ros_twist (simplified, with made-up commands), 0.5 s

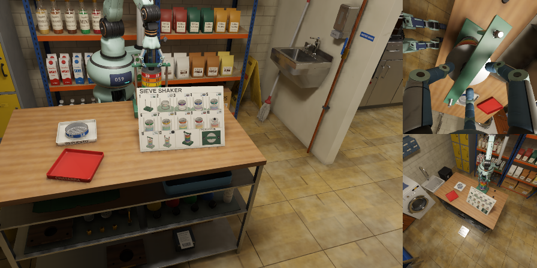R 457 40 292, -1 0 -100, 95 -32 -1, 66, tips 0 -41 147, 35 20 146, -36 20 147. Base. Camera 1791 -581 879, -66 49 -57, 55 83 8

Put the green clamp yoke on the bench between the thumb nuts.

twist: {linear: {x: 0.000, y: 0.002, z: -0.003}, angular: {x: 0.00, y: 0.00, z: 0.00}}
gripper: {position: 0.056}
thumb: {thumb_x: 0.000, thumb_y: 0.011, thumb_z: 0.004}
index: {index_x: -0.009, index_y: -0.005, index_z: 0.002}
middle: {middle_x: 0.010, middle_y: -0.006, middle_z: 0.002}
cmd_vel: {linear: {x: 0.000, y: 0.000}, angular: {z: 0.000}}
